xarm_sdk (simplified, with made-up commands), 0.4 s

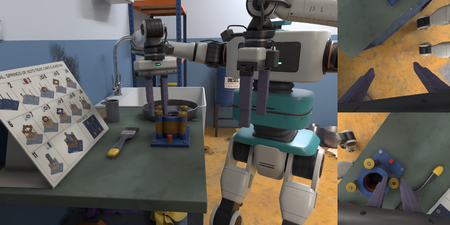R 427 -252 106, 3 6 -100, 87 -49 0, 34. L 442 65 144, 0 0 -100, -100 1 0, 106. Base. Camera 1064 267 331, -77 -58 -27, -59 80 -2
right.set_servo_cartesian([426.5, -251.6, 105.6, -179.8, -4.2, 60.5])
right.set_gripper_position(225)
left.set_servo_cartesian([442.5, 65.2, 143.7, -180.0, 0.0, -90.3])
left.set_gripper_position(703)
base.move(0.0, 0.0, 0.0)

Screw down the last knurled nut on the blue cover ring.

right.set_servo_cartesian([440.8, -226.0, 104.6, -179.9, 0.1, 60.5])
left.set_servo_cartesian([442.8, 65.6, 143.6, -180.0, -0.1, -90.3])
base.move(-0.3, 0.0, 0.0)
